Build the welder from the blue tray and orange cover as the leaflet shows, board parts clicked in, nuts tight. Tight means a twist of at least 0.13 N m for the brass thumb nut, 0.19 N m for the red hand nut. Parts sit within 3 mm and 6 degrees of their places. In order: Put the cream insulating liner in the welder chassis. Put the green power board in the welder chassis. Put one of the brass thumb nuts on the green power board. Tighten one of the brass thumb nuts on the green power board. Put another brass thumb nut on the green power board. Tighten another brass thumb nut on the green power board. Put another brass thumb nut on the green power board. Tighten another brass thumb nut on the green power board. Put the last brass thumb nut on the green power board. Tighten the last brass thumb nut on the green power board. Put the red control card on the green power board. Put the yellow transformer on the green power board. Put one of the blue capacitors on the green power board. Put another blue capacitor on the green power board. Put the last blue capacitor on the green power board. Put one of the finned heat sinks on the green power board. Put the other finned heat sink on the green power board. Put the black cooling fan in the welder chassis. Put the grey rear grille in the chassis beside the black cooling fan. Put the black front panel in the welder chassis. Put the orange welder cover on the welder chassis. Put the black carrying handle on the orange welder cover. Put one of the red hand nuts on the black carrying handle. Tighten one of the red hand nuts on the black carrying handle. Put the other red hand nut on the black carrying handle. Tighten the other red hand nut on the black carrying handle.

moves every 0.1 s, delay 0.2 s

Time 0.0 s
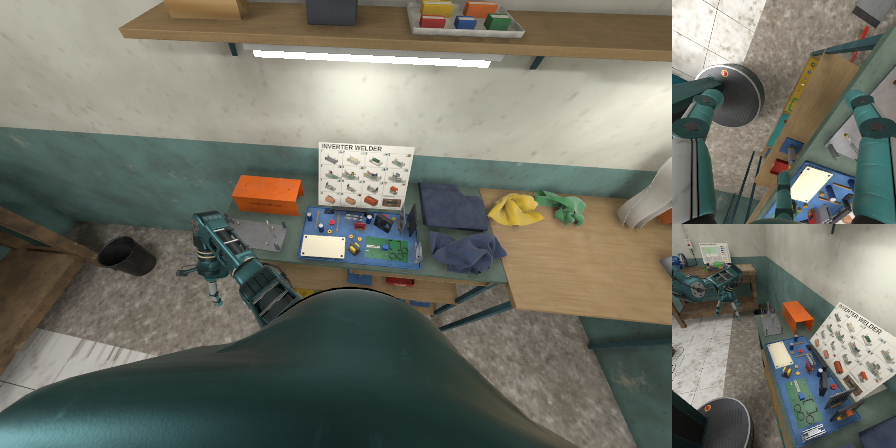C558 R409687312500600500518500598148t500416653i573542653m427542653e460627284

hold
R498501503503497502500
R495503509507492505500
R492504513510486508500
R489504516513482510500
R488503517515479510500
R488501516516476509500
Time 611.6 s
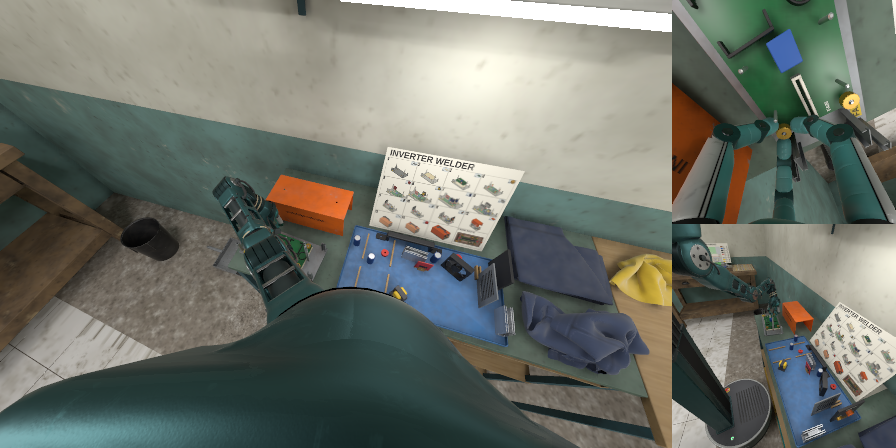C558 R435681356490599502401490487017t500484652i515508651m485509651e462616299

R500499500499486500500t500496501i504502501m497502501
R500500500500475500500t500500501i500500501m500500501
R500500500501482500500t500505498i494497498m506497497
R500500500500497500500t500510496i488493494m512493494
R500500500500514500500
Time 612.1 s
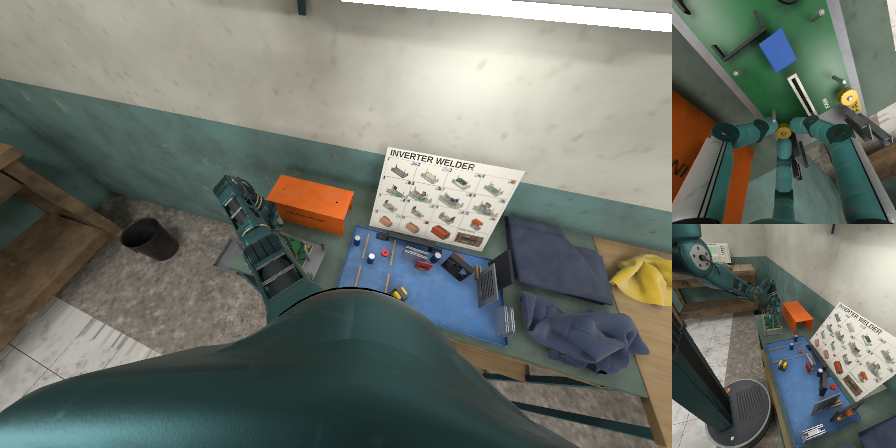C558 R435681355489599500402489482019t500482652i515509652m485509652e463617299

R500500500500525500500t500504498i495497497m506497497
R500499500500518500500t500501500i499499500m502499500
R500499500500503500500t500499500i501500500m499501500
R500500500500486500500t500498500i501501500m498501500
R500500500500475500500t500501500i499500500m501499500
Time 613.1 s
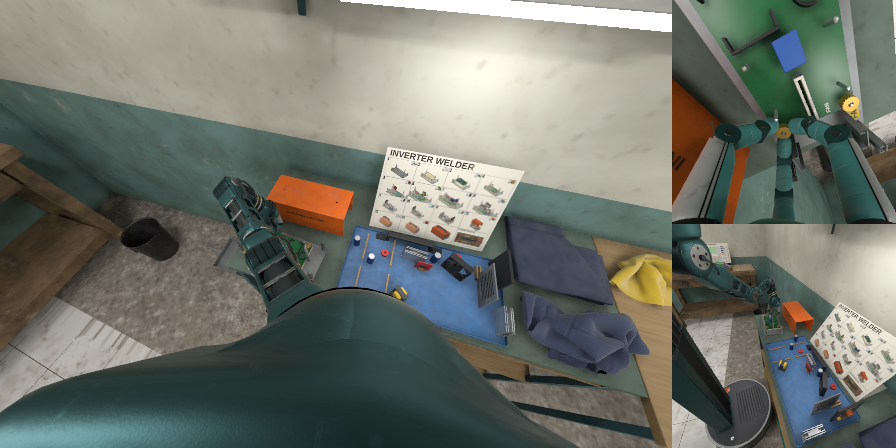C558 R435681356489599500403490478015t500484652i513507651m486508652e463617298

R500500500500503500500t500499500i501501500m499501500
R501500501500486500500t500498500i502501500m498501500
R500500501500475500500t500501500i499500500m501499500
R500500500500483500500t500504499i494497498m506496498
R500500499500497500500t500508497i490494495m510494495
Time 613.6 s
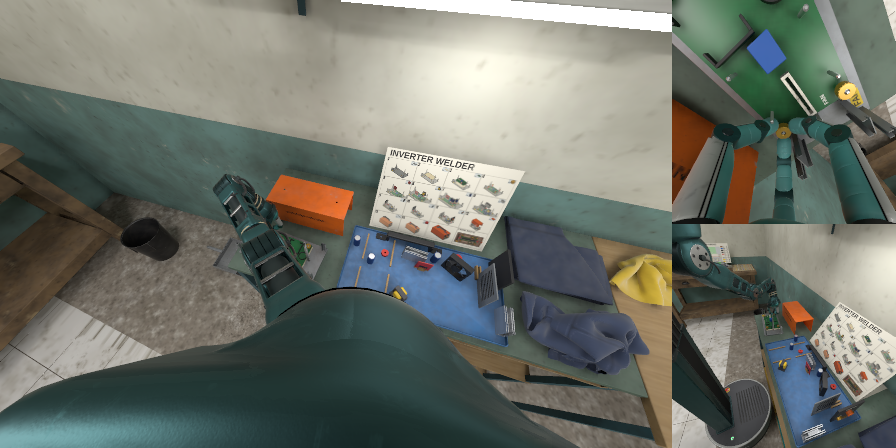C558 R435681356490599502401490498016t500483652i513508652m486508652e462615300

R500500500500514500500
R500500500500525500500t500505498i494496497m507496497
R500500500500518500500t500501499i498499499m502499499
R500500500500503500500t500499500i501501500m499501500
R500500500500485500500t500498500i502501500m498501500
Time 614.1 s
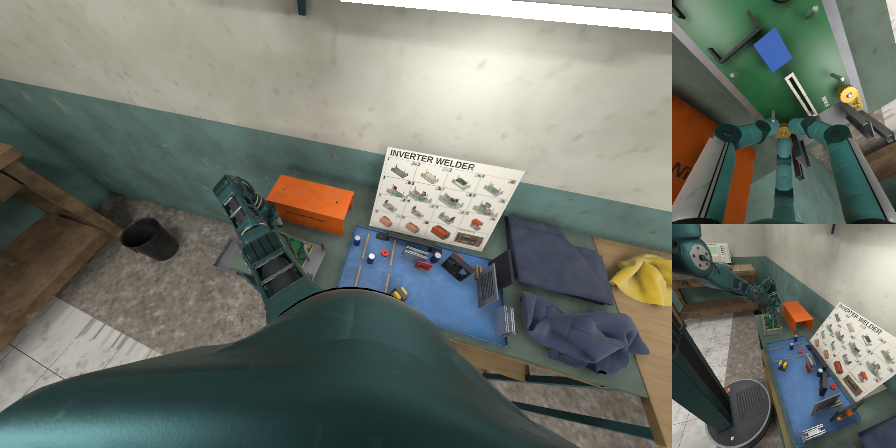C558 R435681356489599502401490492013t500484652i513507651m487507652e462614300

R501500500500475500500t500500501i499500500m501499500
R501500500500483500500t500504499i495497498m506497498
R500500500500497500500t500508497i490494496m510494495
R499500500500514500500m510494495
R500500500500525500500t500504498i494496497m507496497
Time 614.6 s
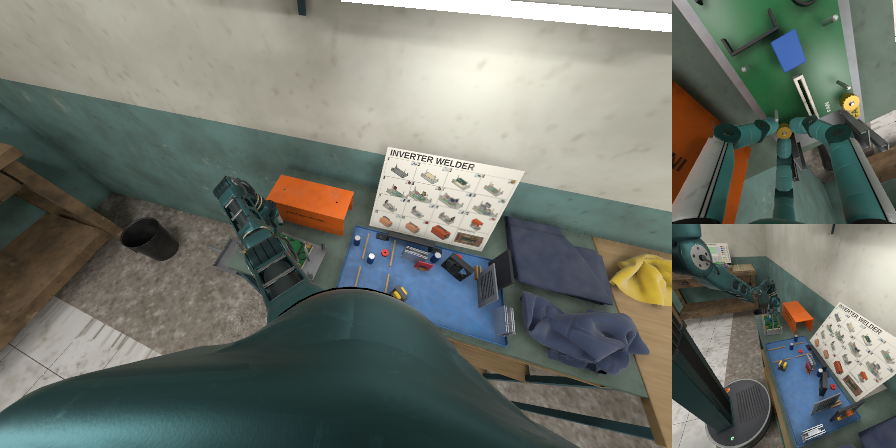C558 R435681356489599500403490478016t500484652i514508652m486508652e463617298

R500500500500518500500t500501499i499499499m502499499
R500500500500503500500t500499500i501501500m499501500
R500500500500485500500t500498500i502501500m498501500
R500500500500475500500t500500501i499500500m501499500
R500500500500483500500t500504499i495497498m506497498
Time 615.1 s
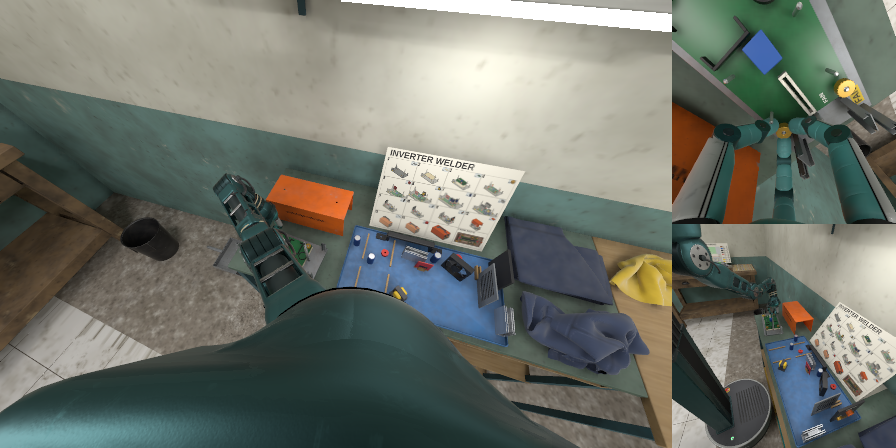C558 R435681356490599503401490501015t500484652i514508652m486508652e462614301

R500500500500498500500t500508497i490494495m510494495
R500500500500514500500m511494494
R500500500500524500500t500504498i494496497m507496497
R500500500500517500500t500501499i498499499m502499499
R500500500500503500500t500499500i501501500m499501500
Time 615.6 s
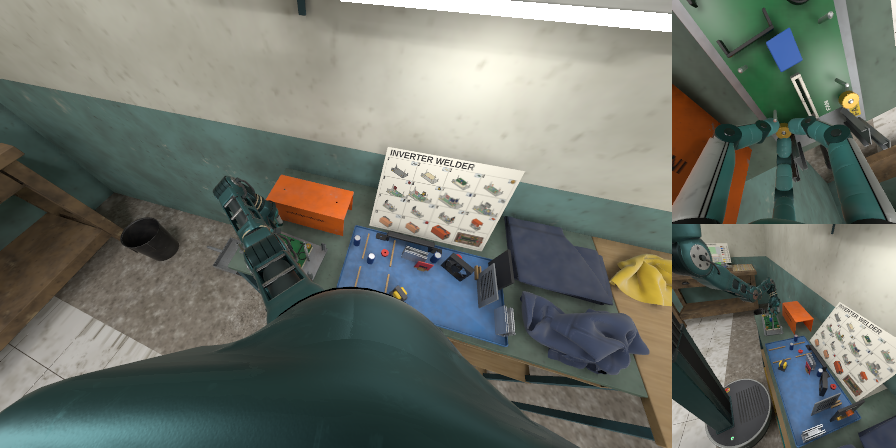C558 R435681356489599501401490487014t500484652i513507651m487507652e462616299

R500500500500486500500t500498500i502501500m498501500
R500500500500476500500t500501500i499500500m501499500
R500500500500483500500t500504499i494497498m506497498
R500500500500497500500t500506498i492495497m509495496
R500500500500514500500t500506497
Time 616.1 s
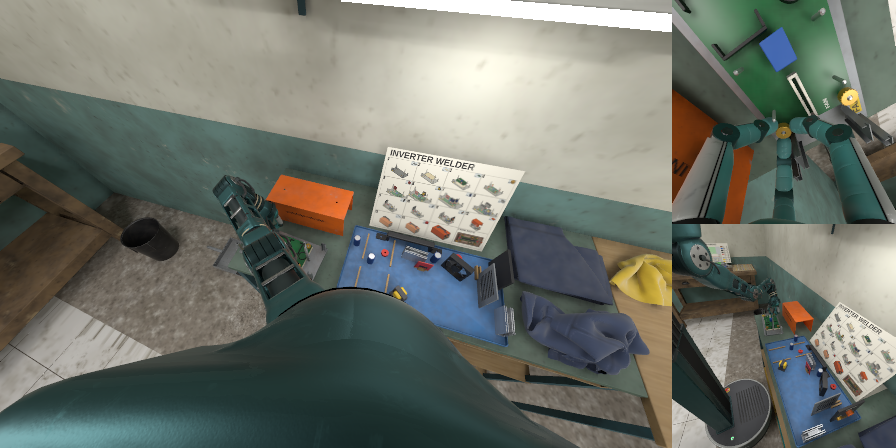C558 R435681356489599501401490487017t500483652i515508652m486508652e463616299

R500500500500525500500t500506497i492495496m509495495
R500500500500518500500
R500499500500507500500t500506497
Rm509494495
Rt500507497i491495495
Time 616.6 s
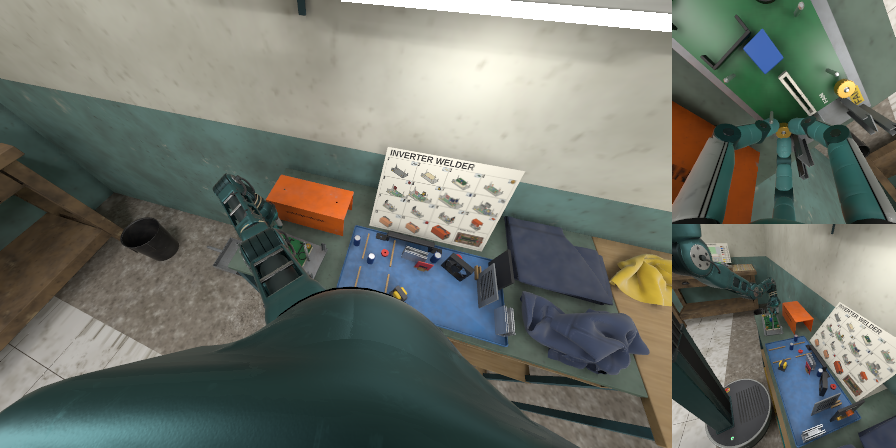C558 R435681356490599503401490501014t500484652i513507652m487507652e461613301

Rt500505498i493496496m507496496
R500500500500499500500t500502499i498499499m503499499
R500500500500496500500t500499500i501500500m499500500
R500500500500484500500t500499500i501501500m499501500
R500500500500475500500i499500500m501499500
R501500500500483500500t500504499i495497498m506497498
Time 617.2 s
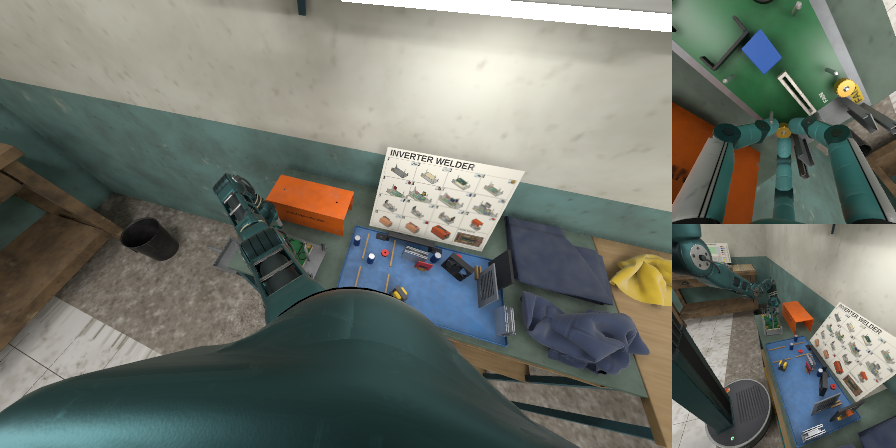C558 R435681356490599503401490501015t500483652i513508652m487508652e461613301

R501500500500498500500t500508497i490494495m510494495
R500500500500514500500t500507497
R500500500500524500500t500504498i493496496m507496496
R500500500500518500500t500501499i498499499m502499499
R500499500500503500500t500499500i501501500m499501500
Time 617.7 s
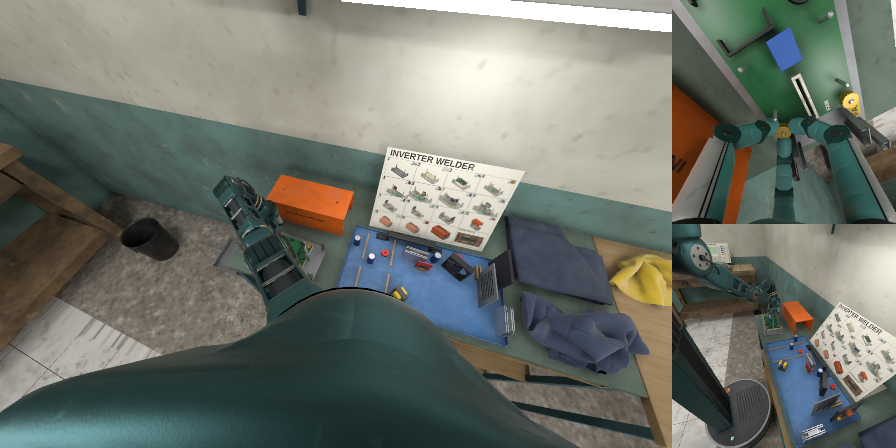C558 R435681356489599501401490487013t500484652i513507652m488507652e462616300

R500500500500486500500t500498500i502501500m498501500
R500500500500475500500t500499500i499500500m501499500
R501500500500483500500t500504499i494497498m506497498
R501500500500497500500t500507497i490494495m510494495
R500500500500514500500i491495496
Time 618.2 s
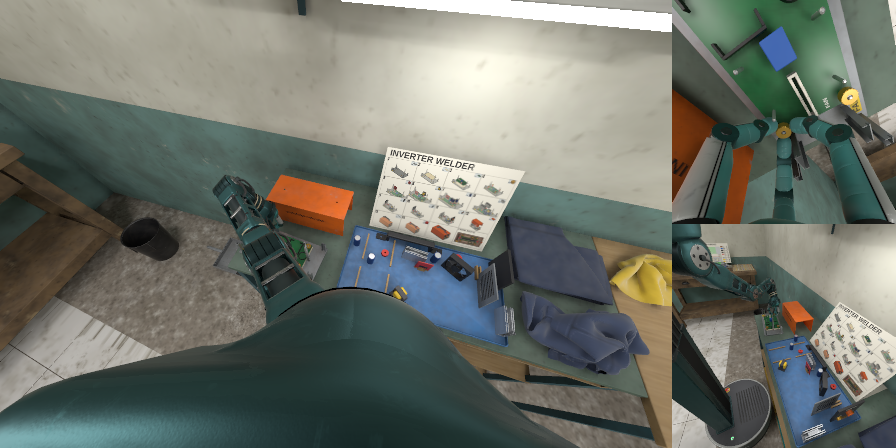C558 R435681356489599500402490482017t500482652i515508652m486508652e462616299

R500500500500525500500t500504499i494496497m507496497
R500500500500518500500t500501500i498499499m502499499
R500499500500503500500t500499500i501501500m499501500
R500500500500486500500t500498500i502501500m498501500
R500500500500475500500t500500501i499500500m501499500
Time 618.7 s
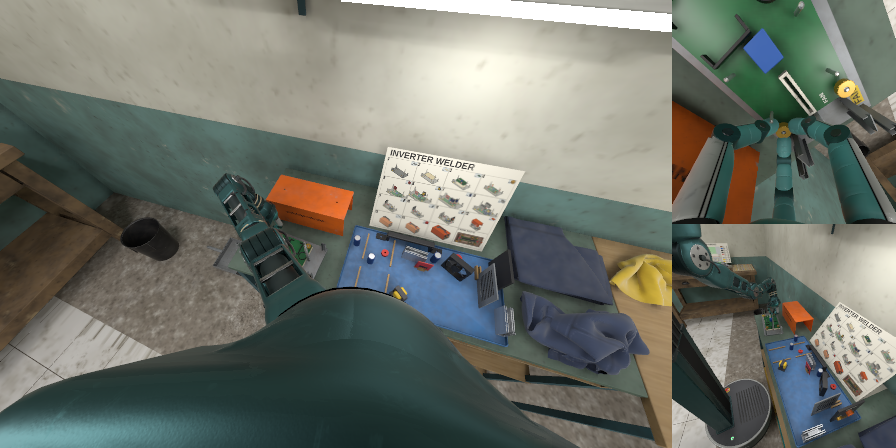C558 R435681356490599503401490502014t500484652i513508652m487507652e461613301

R500500500500482500500t500504499i494497498m506497498
R500500500500497500500t500507498i491495496m510494496
R500500500500514500500t500507497i491495495m510494495
R500500500500525500500t500505498i494496497m507496497
R501500499500518500500t500501499i498499499m502499499
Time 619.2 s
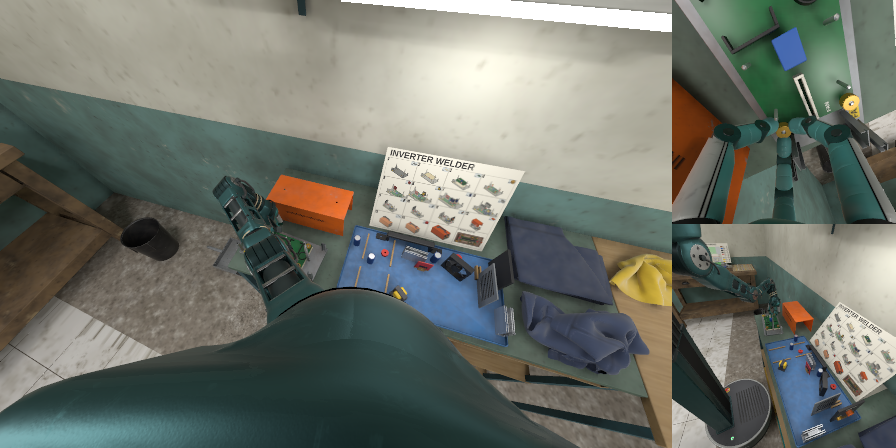C558 R435681356489599500403490479014t500484652i513508652m488507652e463617299

R501500499500503500500t500499500i501501500m499501500
R500500500500486500500t500498500i502501500m498501500
R500500500500475500500t500501500i499500500m502499499
R500500500500482500500t500504499i494497498m506496498
R500500500500497500500t500508497i490494496m511494495
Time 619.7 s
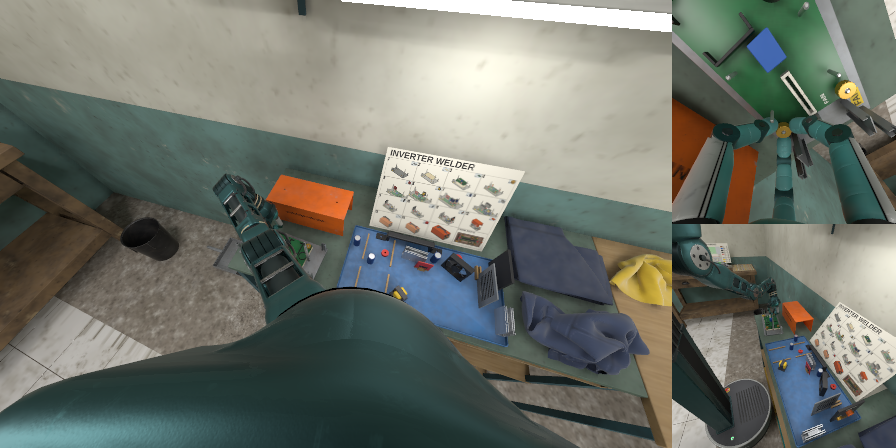C558 R435681356490599502401490498016t500483652i514508652m487508652e462615300

R500500500500515500500
R500500500500525500500t500505498i494496497m507496496
R500500500500517500500t500501499i498499499m502499499
R500500500500503500500t500499500i501501500m499501500
R500500500500486500500t500498500i502501500m498501500
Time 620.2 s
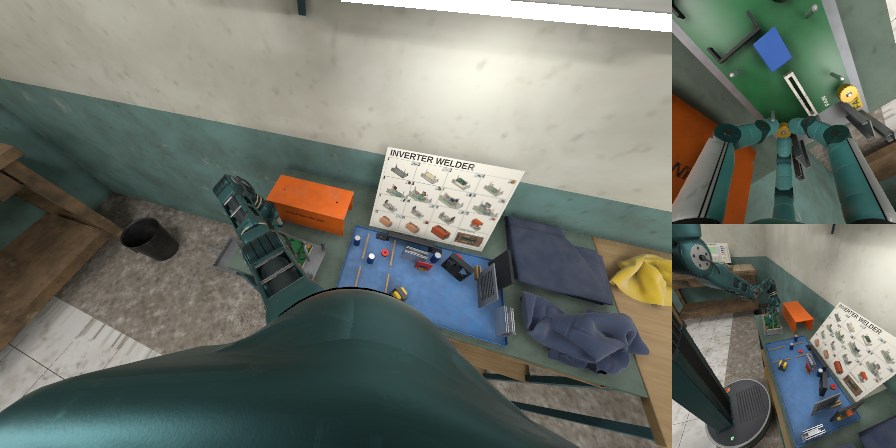C558 R435681356489599502401490492013t500484652i513507652m488507652e462614301

R500500500500475500500t500501500i499499500m502499499
R500500500500483500500t500504498i494497497m506496497
R500500500500497500500t500507498i491495496m509495496
R500500500500514500500t500507497i491495495m510494495
R500500500500525500500t500505498i493496497m507496497
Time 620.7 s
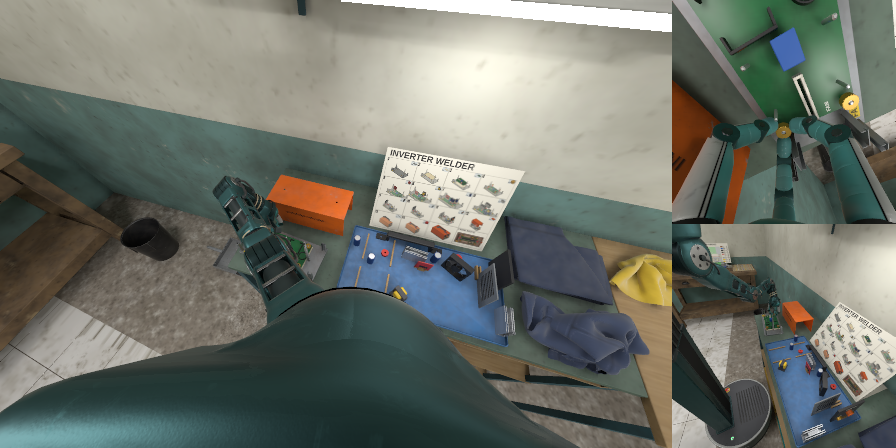C558 R435681356489599500403490478015t500483652i514508652m487508652e463617299

R501500500500518500500t500501499i498499499m502499499
R500499500500503500500t500499500i501500500m499501500
R500500500500486500500t500498500i502501500m498501500
R500500500500475500500t500500501i499500500m501499500
R501500500500482500500t500504499i494497498m506497498
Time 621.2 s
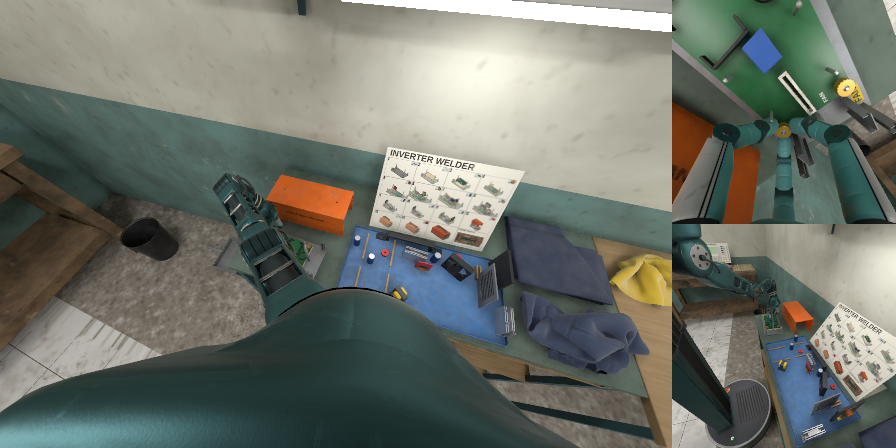C558 R435681356490599503401490502015t500483652i513508652m487507652e461613301

R501500500500497500500t500507497i490494495m510494495
R500500500500514500500t500507497
R500500500500525500500t500504498i493496497m507496496
R500500500500518500500t500501499i498499499m502499499
R500499500500503500500t500499500i501501500m499501500
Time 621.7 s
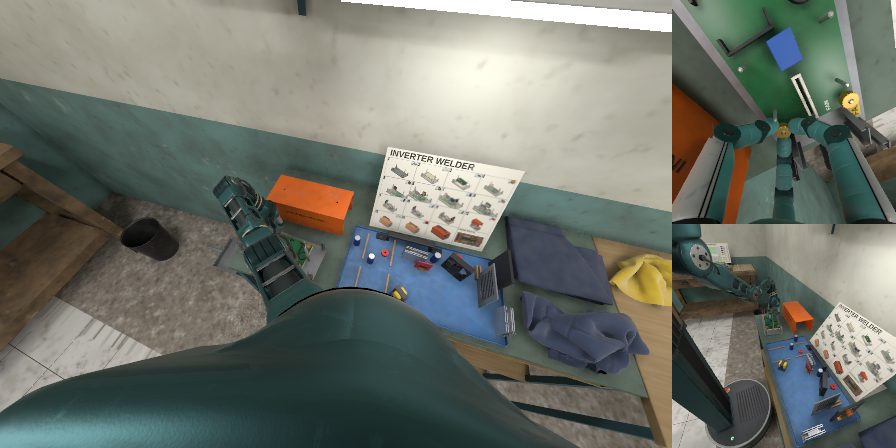C558 R435681356489599501401490487014t500484652i513507652m488507652e462615300

R500500500500486500500t500498500i502501500m498501500
R500500500500475500500t500500501i499499500m501499500
R500500500500482500500t500504499i494497498m506497498
R500500500500497500500t500506498i491495496m509495496
R500500500500514500500t500507497i491495495m509495495
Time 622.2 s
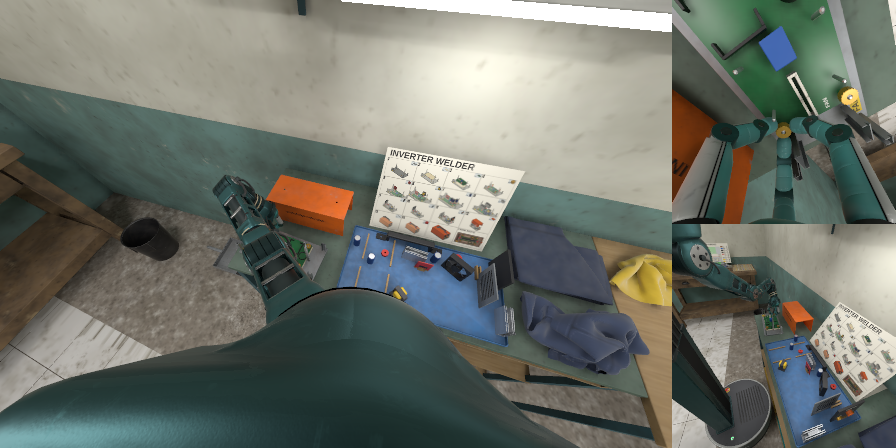C558 R435681356489599501401490488017t500482652i515508652m486508652e462616299

R500500500500525500500t500506497
R501500500500519500500
hold
R501499500500501500500i491495496m508495496
hold
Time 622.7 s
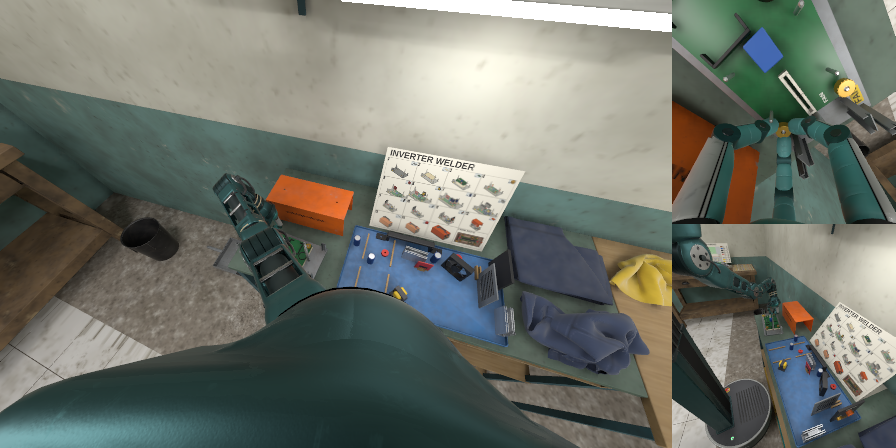C558 R435681356490599503401490502013t500484652i513507652m488507651e461613301

Rt500505498i493496497m507496497
R500500500500499500500t500502500i498499499m502499499
R501500499500496500500t500499500i500500499m499500500
R501500499500485500500t500499500i501501500m499501500
R500500500500475500500t500501500
R500500500500483500500t500503499i496498498m504498498
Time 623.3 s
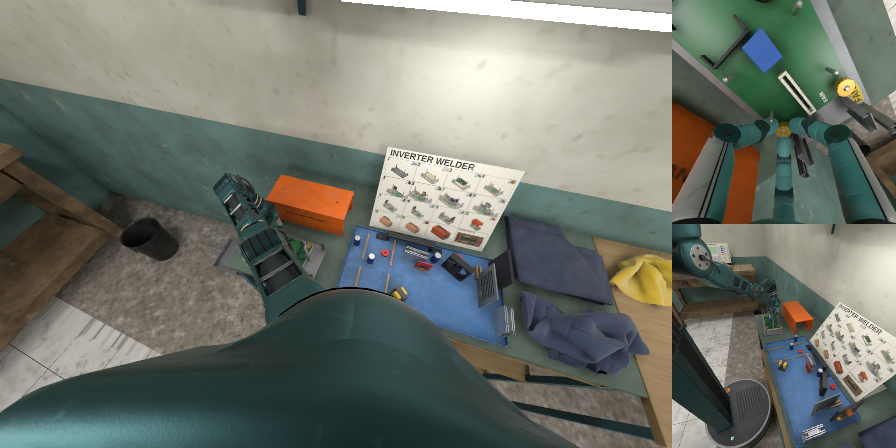C558 R435681356490599503401490502014t500483652i513508652m488507652e462613301

R500500500500498500500t500507498i491495496m509495496
R500500500500514500500t500507497i490494495m511494495
R500500500500524500500t500504498i494496497m507496496
R500500500500518500500t500501499i498499499m502499499
R500499500500503500500t500499500i501501500m499501500
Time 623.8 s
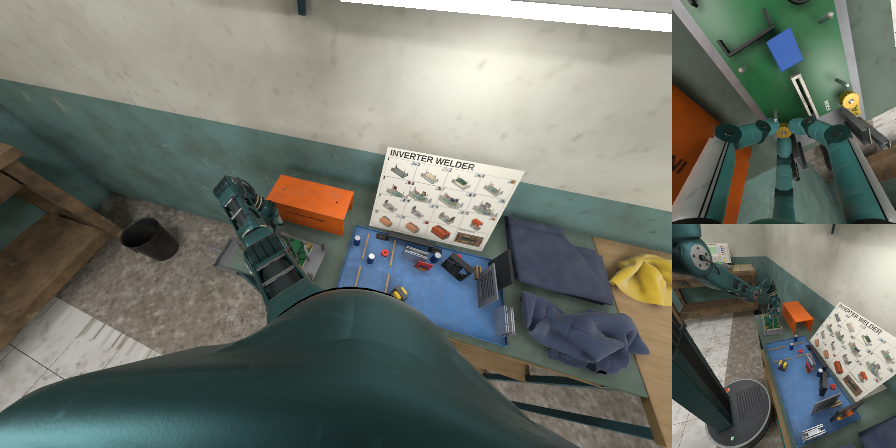C558 R435681356489599500402489482014t500484652i513508651m487507652e462616300

R500499500500486500500t500498500i502501500m498501500
R500500500500475500500t500500501i499500500m501499500
R500500500500482500500t500504499i495497498m506497498
R500500500501497500500t500507497i491495496m509495495
R500500500500515500500t500507497i491495496m510495495
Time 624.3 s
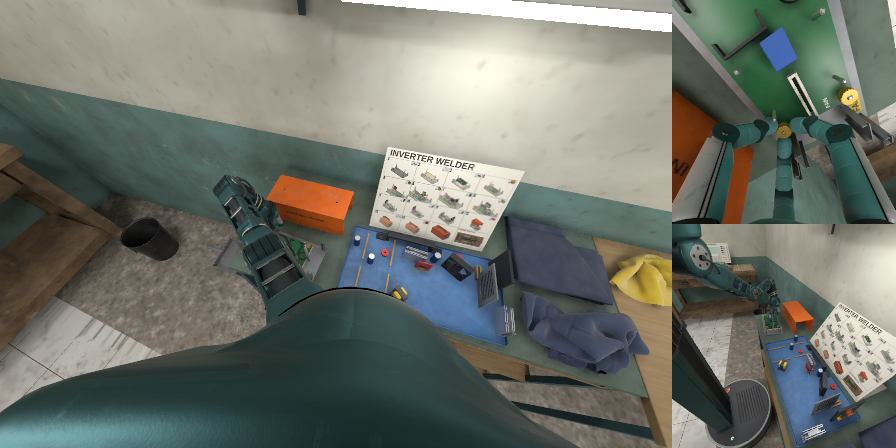C558 R435681356489599500402489482017t500482652i515508652m486508652e463616299

R500500499500525500500t500504498i494496497m506496497
R500500500500517500500t500501500i498499500m502499500
R500499500500503500500t500499500i501501500m499501500
R500500500500486500500t500498500i502501500m498501500
R500500500500475500500t500501500i500500501m499500500
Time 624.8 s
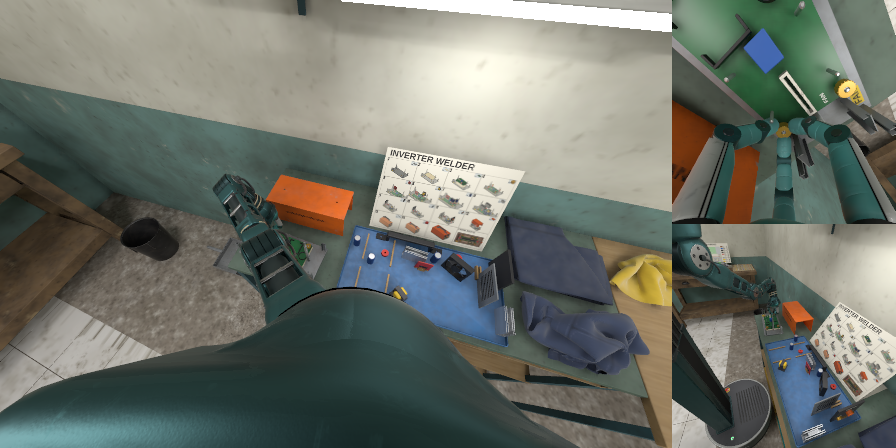C558 R435681356490599503401490501014t500484652i513508652m487507652e461613301

R501500500500483500500t500503499i496498499m504498499
R501500500500498500500t500508497i491495496m510494496
R500500500500514500500t500509496i488493494m512493494
R500500500500524500500t500506497i492495495m509495495
R500500500500517500500t500501500i498499499m502499499
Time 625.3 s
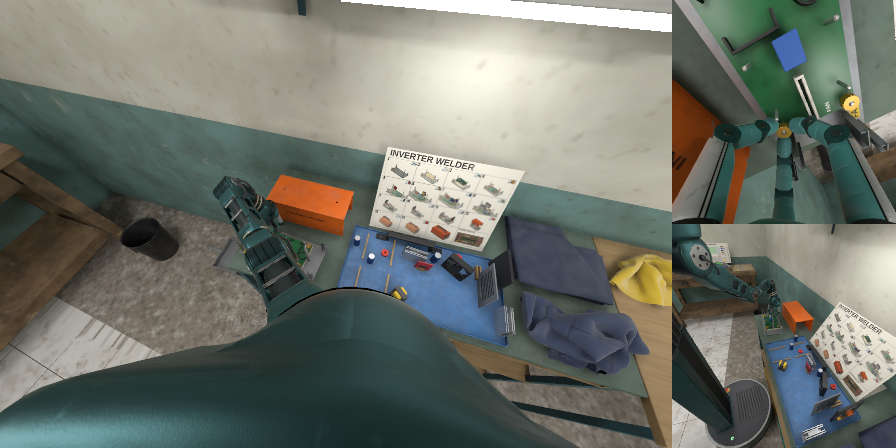C558 R435681356489599500403490479014t500484652i513508652m487508652e463617299

R500500500500503500500t500499500i501501500m499501500
R500500500500486500500t500498500i502501500m498501500
R500500500500475500500t500500501i500500501m499500500
R500500500500483500500t500503499i496498498m504498498
R500500500500498500500t500507497i491495495m510494495
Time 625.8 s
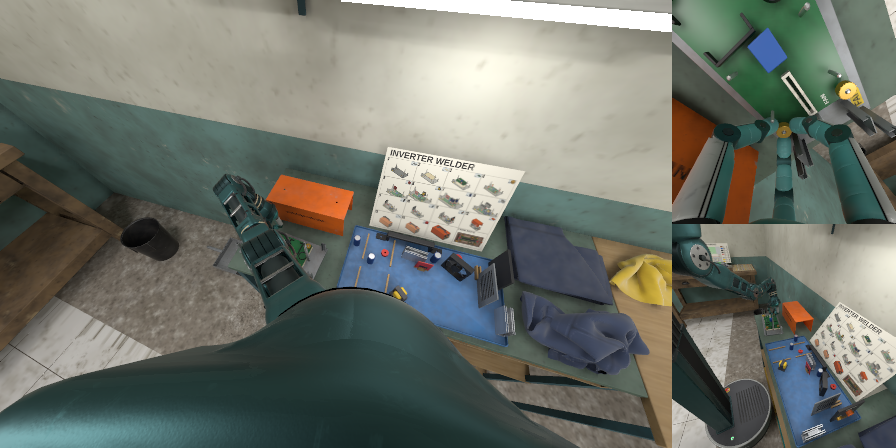C558 R435681356489599502401490492017t500483652i515508652m486508652e462615300

R500500500500514500500t500511495i486492492m514492493
R500500500500524500500t500507497i491495495m510494495
R500499500500517500500t500502499i497498499m502499499
R500499500500503500500t500499501i501501501m498501501
R500500500500486500500t500498500i502501500m497501500
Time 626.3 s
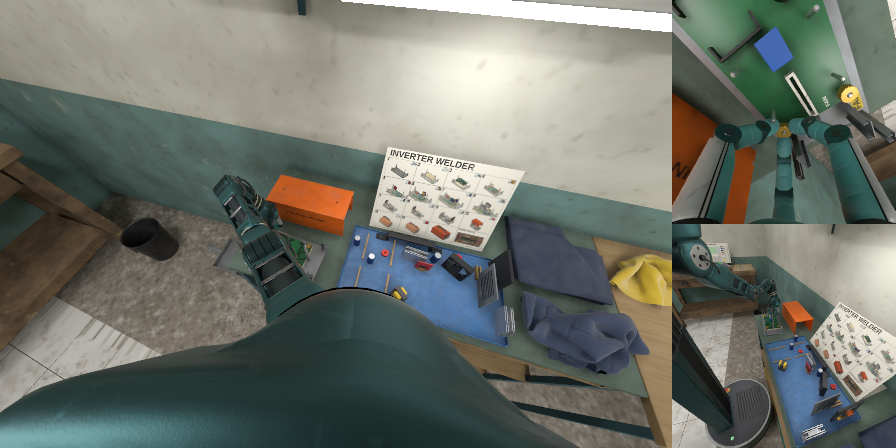C558 R435681356490599502401490497013t500485652i513508651m488507651e462614300

R500500500500476500500t500501500i499499500m501499500
R500500500500483500500t500505498i493496497m507496497
R500500500500497500500t500510496i488493494m512493494
R500500500500514500500t500510495i487492492m513492492
R500500500500525500500t500507497i491495495m509495495
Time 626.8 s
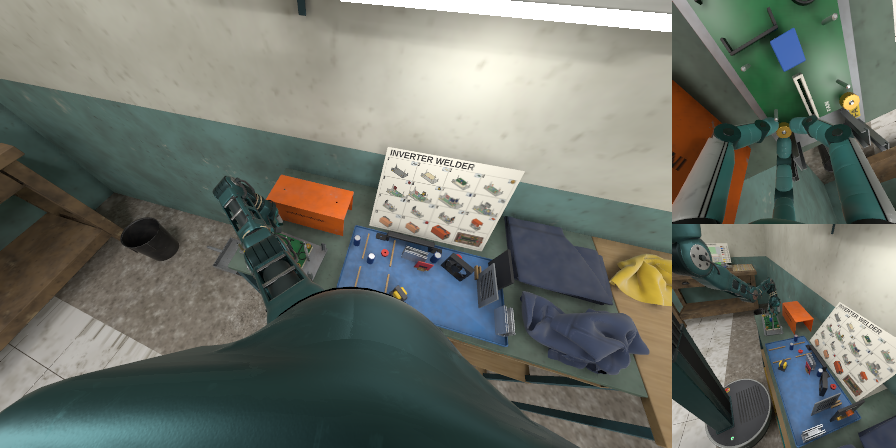C558 R435681356489599500403490479016t500483652i514508652m486508652e463617299

R500500500500517500500t500502499i497498499m503498499
R500499500500502500500t500499500i501501500m499501500
R500500500500486500500t500498500i502501500m498501500
R500500500500476500500t500500501i500500501m499500500
R500500500500483500500t500503499i496498499m504498499
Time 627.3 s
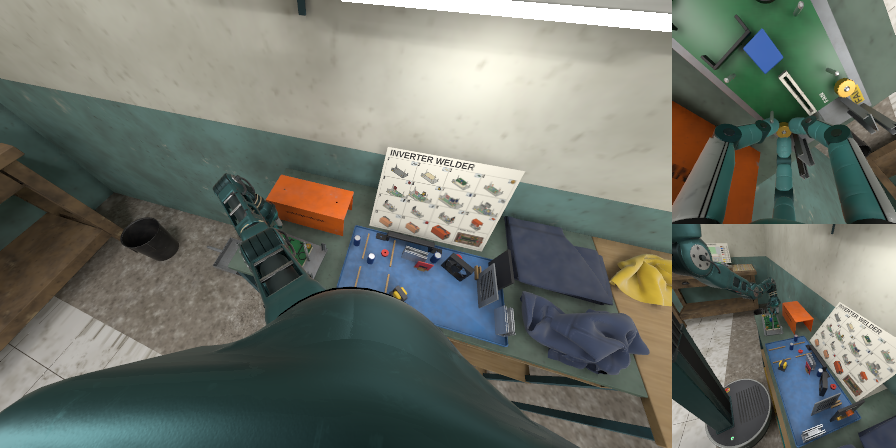C558 R435681356490599503401490500015t500484652i514508652m487508652e462613301

R500500500500497500500t500507497i491495496m509495496
R500500500500514500500t500509495i488493493m512493494
R500500500500525500500t500505498i494496497m506496497
R500500500500518500500t500501500i498499500m501499500
R500499500500503500500t500499501i501501501m499501501
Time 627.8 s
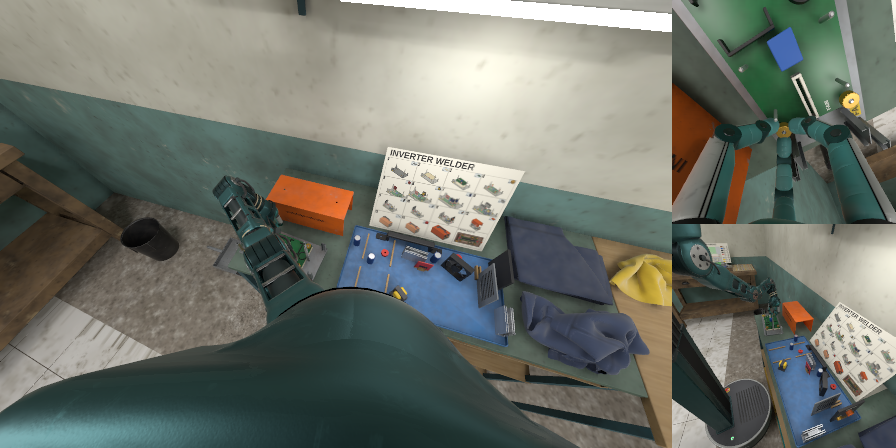C558 R435681356489599501401490487013t500484652i513508652m488507652e462616300

R500500500500485500500t500498500i502501500m498501500
R500500500500475500500t500501500i499500500m501500500
R500500500500483500500
R500501500500497500500i498499499
R500501500500514500500t500504498i493496497m506497497
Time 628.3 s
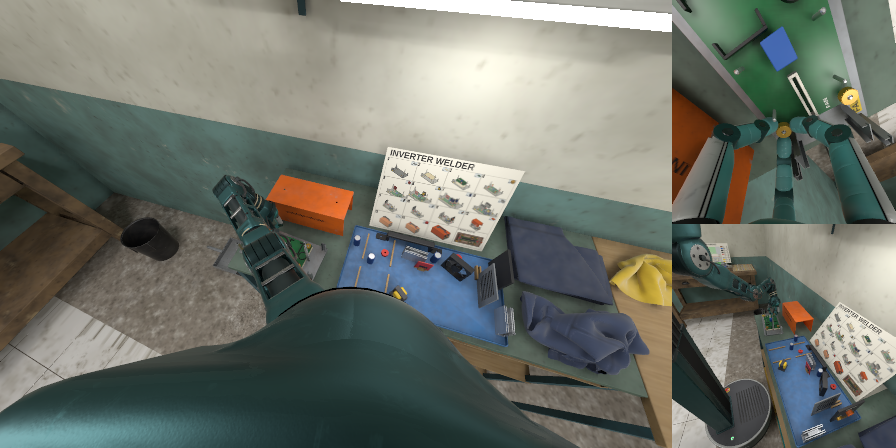C558 R435681356489599501401490487017t500483652i515509653m486508652e462616299

R500500500500525500500t500507496i490494494m509495494
R500500500500519500500t500505497i493496496m507496496
Rt500504498i494497497m505497497
Rt500507497i491495495m508495496
Rt500509496i488493493m511494494
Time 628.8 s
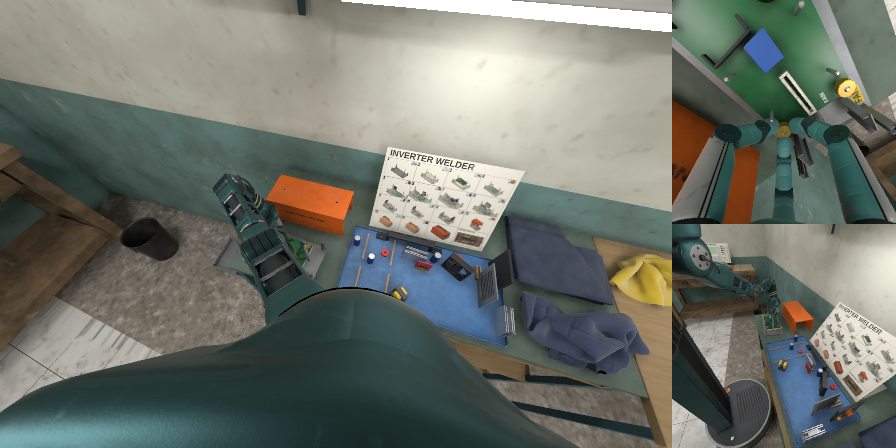C558 R435681356490599503401490501014t500484652i513508652m488507651e461613301

Rt500507497i491495495m508495496
R500499500500499500500t500502499i497498499m503498499
R500499499500496500500t500499500i501500500m499500500
R500500499500485500500t500498500i501501500m499501500
R501500500500475500500t500498500i502501500m499501500
R501500500500482500500
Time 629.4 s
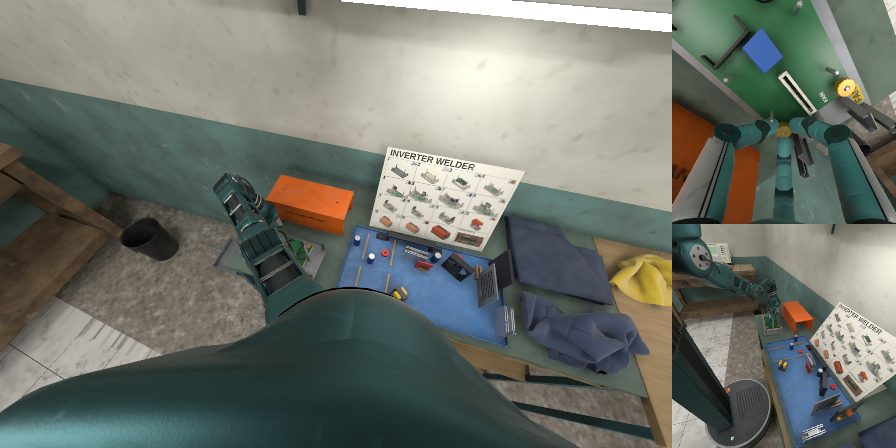C558 R435681356490599503401490500015t500483652i514508652m487507652e462613301

R500500499500494500500
R500500500t500501500m500500499
Rt500501500
hold
hold
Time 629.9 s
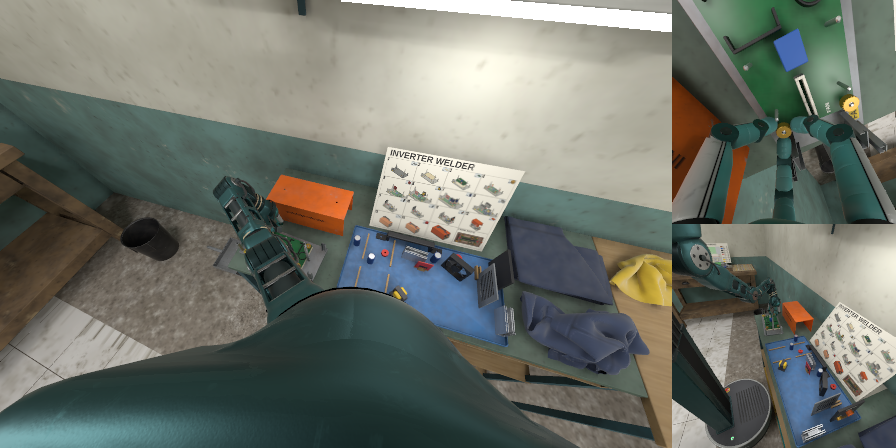C558 R435681356489599500403490477018t500482652i516509652m486508652e463617298

Ri499500500m499500501
R500500500500504500500t500503499i495497498m503498499
R500500500500516500500t500507497i490494495m508495496
R500500500500525500500t500508496i489494494m511494494
R500499500500517500500t500505498i493496497m507496497
R500499500500502500500t500499501i499500500m501500500
R500499500500486500500t500496501i503502501m497502501
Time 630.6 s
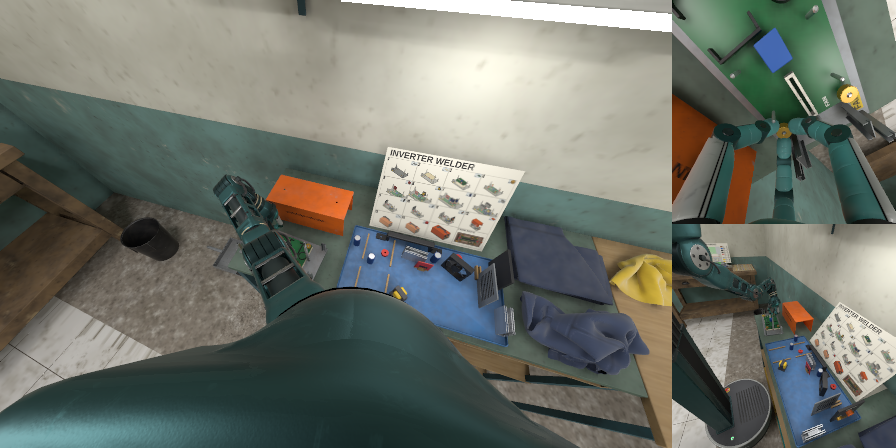C558 R435681356489599502401490492014t500484651i513508651m487508651e462614301

R500499500500476500500t500499500i499500500m500500501
R500500500500482500500t500505498i494496497m506497497
R500501500500497500500t500509496i488493494m511493494
R500500500500514500500t500510496i487493493m512493493
R500500500500525500500t500506497i491495495m509495495
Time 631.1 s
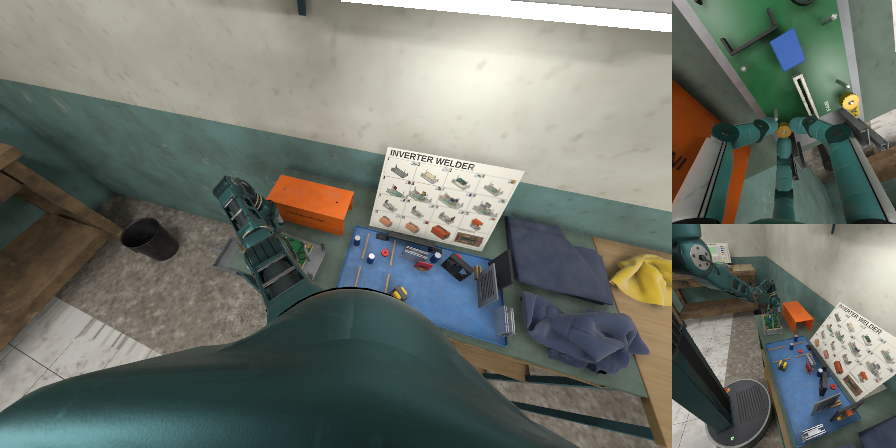C558 R435681356489599500403490478016t500483651i514508652m486508652e463617299

R500500500500518500500t500502499i497498499m502499499
R500499500500503500500t500499500i501501500m499501500
R501500500500485500500t500498500i502501500m498501500
R500500501500475500500t500499501i499499500m500500501
R500500500500483500500t500504499i493496497m506497498
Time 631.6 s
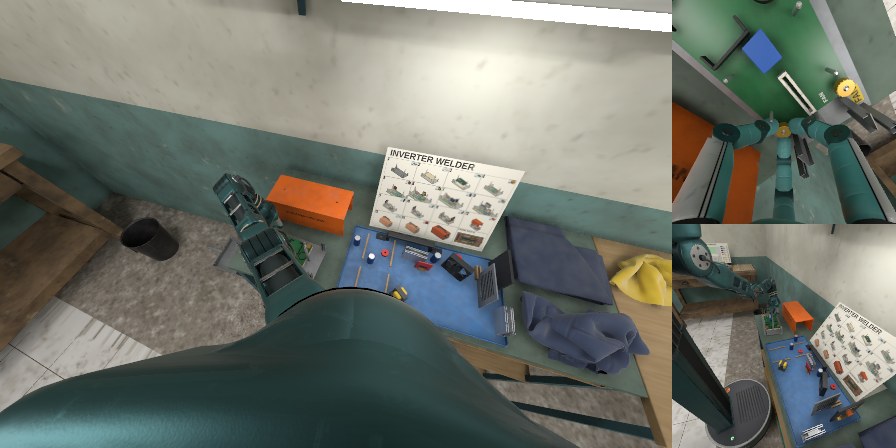C558 R435681356490599503401490502014t500484651i513508652m487507651e462613301

R500500500500498500500t500508497i488493494m511494495
R500500500500514500500
R500500500500524500500t500504498i494496497m505497497
R501500500500517500500t500501499i498499499m501499499
R501499500500503500500t500499500i501501500m499501500
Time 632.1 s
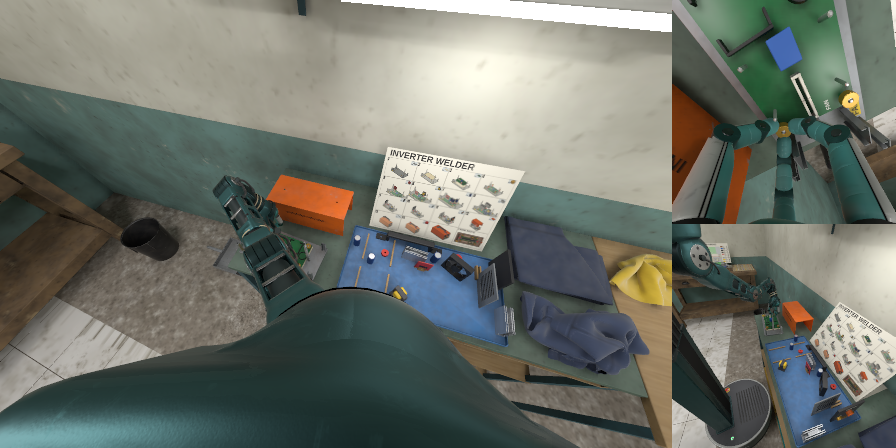C558 R435681356489599501402490482014t500484651i513507651m488507651e462616300

R500500500500486500500t500498500i502501500m499501500
R500500500500476500500t500499501i499500500
R500500500500483500500t500503499i495497498m504498498
R500500500500497500500t500506498i491495496m508495497
R500500500500514500500t500507497i490494495m509495496
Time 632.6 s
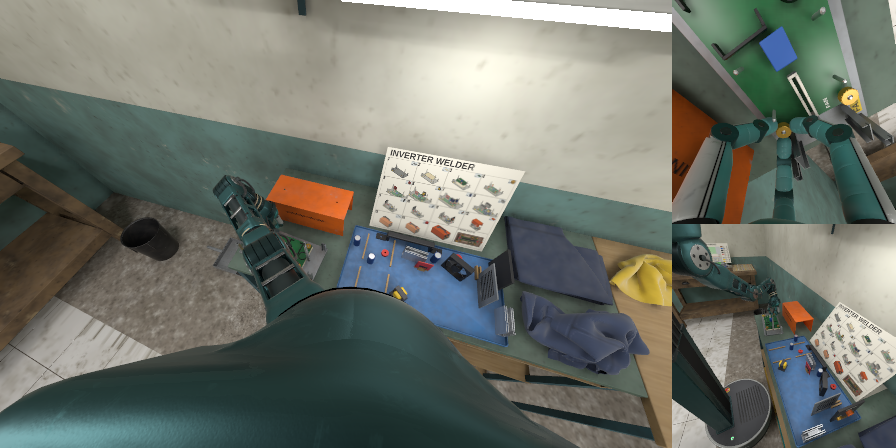C558 R435681356489599501402489483017t500482652i515508652m486508651e463616299

R500500500500525500500t500504498i493496497m506496497
R501500500500517500500t500501499i498499499m501499499
R501499500500503500500t500499500i501501500m499501500
R500500500500486500500t500499500m498501500
R500500500500475500500t500499501i499500500m500500501
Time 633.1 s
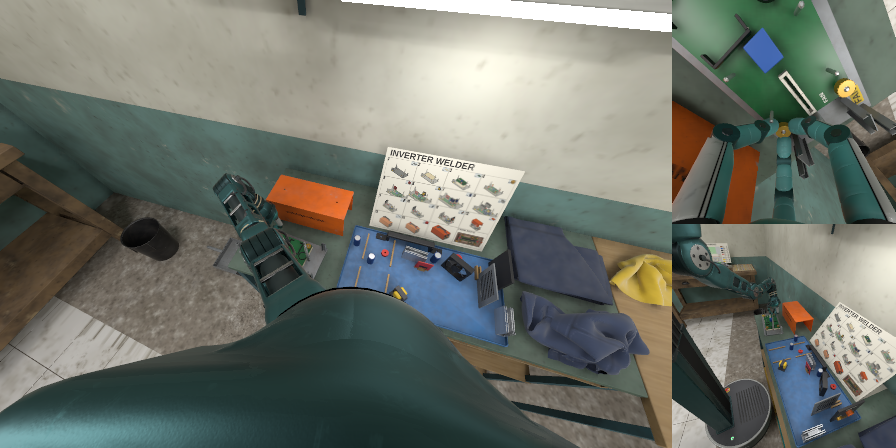C558 R435681356490599503401490501014t500484651i513508652m487507651e462613301

R500500500500483500500t500502500i494497498m504498499
R500500500500497500500t500506498i490494496m509495496
R500500500500514500500t500508496i488493494m512493494
R500500500500525500500t500506497i492495495m508495495
R501500500500518500500t500501500i498499499m502499499
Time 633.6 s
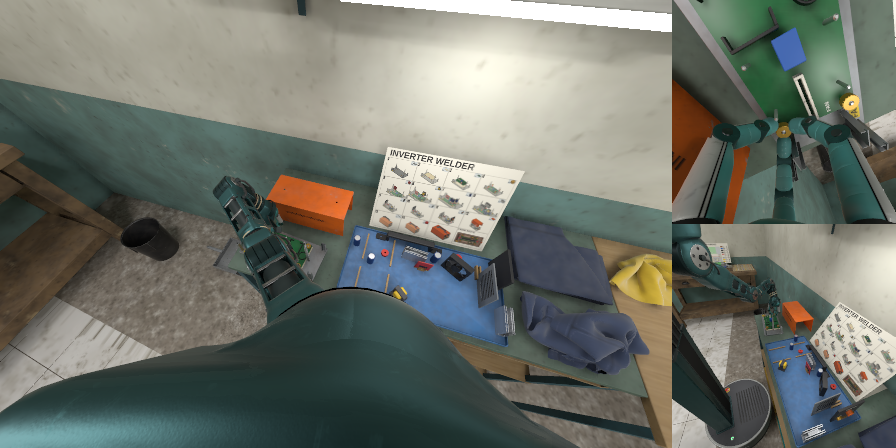C558 R435681356489599500403489479014t500483652i513507652m487508652e463617299

R501499501500503500500t500499500i501501500m499501500
R500499501500486500500t500498500i502501500m498501500
R500500501500475500500t500500501i499499500m501500500
R500500500500482500500t500504499i494496497m505497498
R500500499500497500500t500508497i489494495m510494496
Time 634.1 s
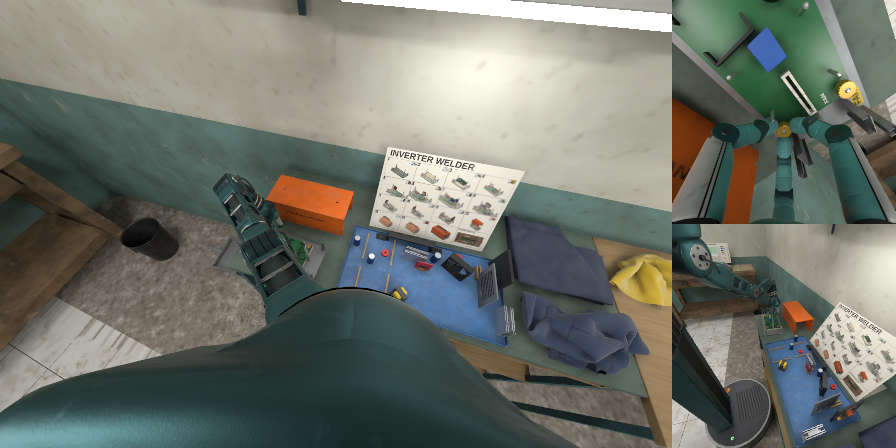C558 R435681356489599502401490498016t500483652i514508652m486508652e462614300

R500500500500514500500t500508496i489493494m510494495
R500500500500525500500t500504498i493496497m506497497
R501500499500518500500t500501500i498499499m501499499
R501500500500503500500t500499500i501501500m499501500
R500500500500486500500t500498500i502501500m498501500
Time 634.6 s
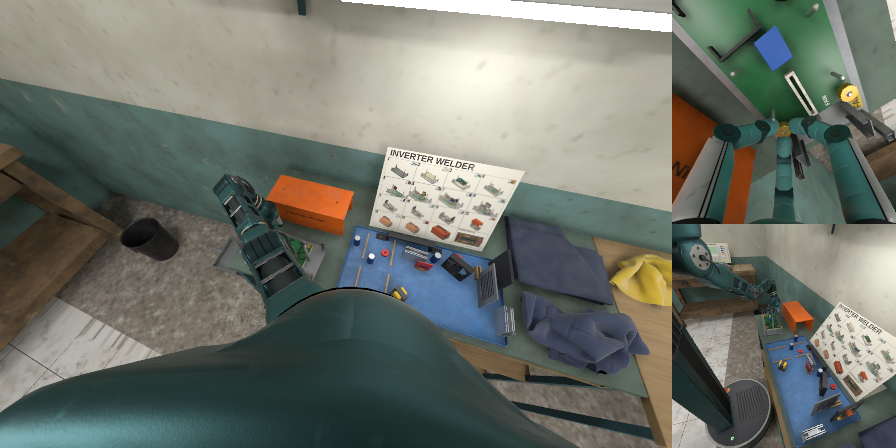C558 R435681356489599502401489492013t500484651i513508652m488507651e462614301

R500500500500475500500t500500501i499499499m500500501
R500500500500482500500t500504499i494497498m504497499
R500500500500497500500t500507497i491495496m508495496
R500500500500514500500t500507497i490494496m509495495
R500500500500525500500
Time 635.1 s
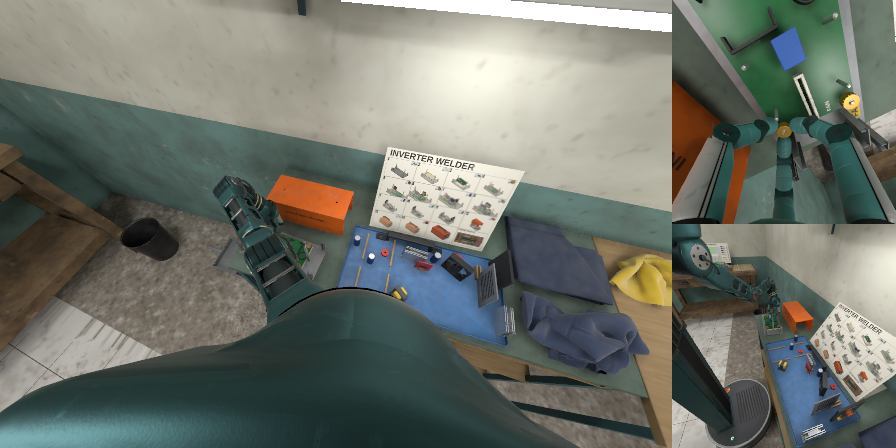C558 R435681356489599500403489478016t500483652i514508652m487508652e463617299

R500500500500519500500
Ri491495495
Rt500507497
Ri490494495m509495496
Rt500505497i493496496m507496496
